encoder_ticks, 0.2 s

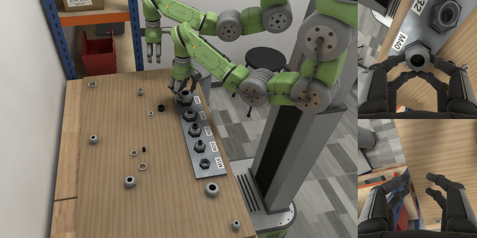R joints 21 -28 86 52 125 141 25, 439 -338 97, 0 -1 -100, 19 98 -1, 37, tips 19 -26 147, 18 27 146, -18 26 146, -18 -26 147. L joints -49 -9 60 58 55 -142 -43, 359 -127 61, 0 0 -100, 84 54 0, 44, tips 18 30 146, 18 -30 146, -18 -7 140, -18 7 140. Torso joints 772. Base. Camera 547 740 832, -14 -68 -72, -98 19 1
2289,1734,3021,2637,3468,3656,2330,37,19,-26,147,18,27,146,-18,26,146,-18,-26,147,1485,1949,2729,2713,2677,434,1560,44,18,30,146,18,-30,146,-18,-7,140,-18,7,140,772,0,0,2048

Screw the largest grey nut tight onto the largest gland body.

2289,1735,3021,2636,3467,3656,2330,37,19,-26,146,18,27,146,-18,26,146,-18,-27,147,1473,1958,2675,2774,2702,406,1238,29,18,11,141,18,-4,138,-18,-7,140,-18,6,140,772,0,0,2048
